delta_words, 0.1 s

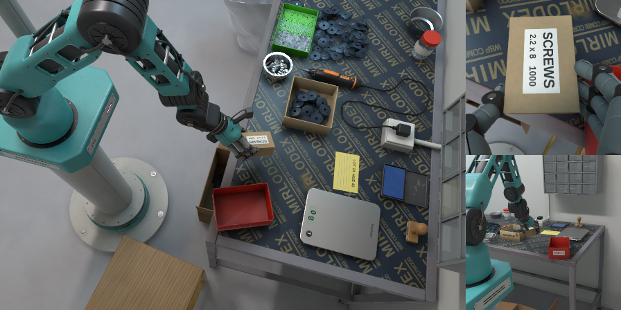R 79 917 418, 63 77 -5, 22 -24 -95, 54, tips 0 -36 122, 19 33 123, 0 33 123, -19 32 123. Camera 1040, 4 92 38, 100 -4 0

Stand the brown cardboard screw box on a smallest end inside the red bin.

R left 3 up 30 near 22 tipnear 16 ccw 10 tipleft 7 close 15t500524495i500488498m500486498r500486497
